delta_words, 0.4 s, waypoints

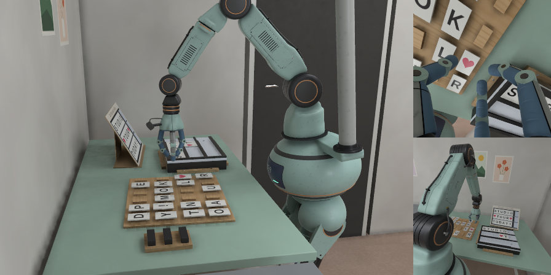R -125 439 1414, 0 100 -3, -15 3 99, 42, tips 0 -49 147, 17 10 146, -16 9 147. Base. Camera 541, 0 26 97, 100 0 0

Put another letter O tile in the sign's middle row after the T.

R left 16 down 15 near 112 tipaway 2 close 1t500500500i500500500m500500500 B500500500
